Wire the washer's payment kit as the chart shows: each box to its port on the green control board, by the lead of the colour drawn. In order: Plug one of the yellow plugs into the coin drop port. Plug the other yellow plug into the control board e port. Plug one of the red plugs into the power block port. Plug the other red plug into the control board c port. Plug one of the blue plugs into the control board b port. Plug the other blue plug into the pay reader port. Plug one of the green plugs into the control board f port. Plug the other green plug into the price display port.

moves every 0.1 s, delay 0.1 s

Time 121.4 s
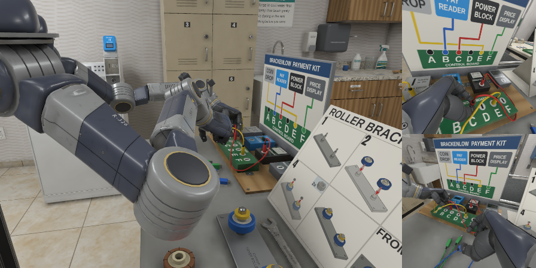C520 R509569435485582555596500527015t515526624i515568625m507544574r490540566l479539560e491544322 L533582480511572432402497481001t514465625i516443626m507455565r490458557l479459552e426551492

L500504500500500503500
L500505500500500504500
L500505500
L499504499500500501500
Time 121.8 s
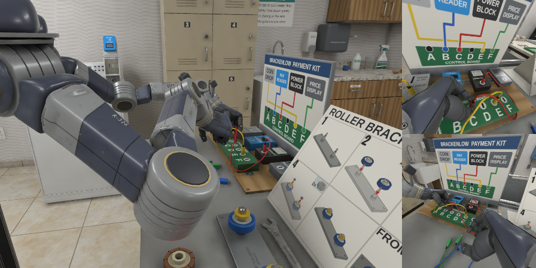C520 R509569435485582555596500527015t515526624i515568625m507544574r490540566l479539560e491544322 L534584480508572431402493481001t514465625i516443626m507455565r490458557l479459552e429549491

L499504499
L498504500
L498503500
L499504500t501490497
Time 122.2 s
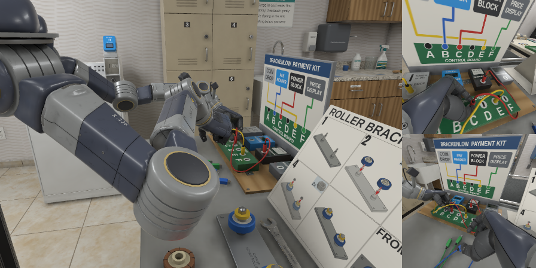C520 R509569435485582555596500527015t515526624i515568625m507544574r490540566l479539560e491544322 L534586480507572431402492481001t514465625i516443626m507455565r490458557l479459552e429549491

Lt501488496i502512496
Lt501487496i502514496m500500499r500499499
Lt501485496i503515495l500500499
Lt501484495i503517494
